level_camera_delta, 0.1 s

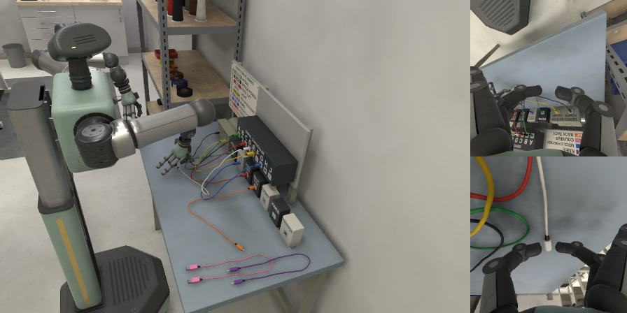R -207 991 1270, -22 97 13, -72 -7 -69, 19, tips 0 -19 129, 23 103 129, 0 17 130, -23 103 129. L -444 866 1487, 36 92 -14, 15 9 98, 18, tips 0 19 129, 23 -101 131, 0 -17 130, -23 -96 135. Base. Camera 1020, 4 59 81, 100 -8 0

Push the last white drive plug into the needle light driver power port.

R501500501500500500499t500500500i500500500m500499501r500500500 L500500500t500499499i500497497m500500500r500495496 B500500500
